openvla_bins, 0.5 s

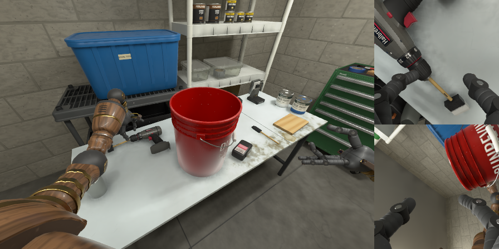R 469 45 503, -76 -60 26, -51 79 34, 60, tips 0 -39 145, 23 102 129, 0 39 146, -23 102 130. L -323 46 841, 6 77 64, -24 63 -74, 62, tips 0 47 145, 23 -102 129, 0 -32 147, -23 -102 129. Head 15 38. Camera 1411, 0 -79 -61

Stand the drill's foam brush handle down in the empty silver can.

128 128 128 128 128 128 121 128 128 128 128 128 128 128 128 128 128 128 128 80 145 135 134 88 67 78 128 118 128 128 128 128 128 129 128 128 128 128 128 128
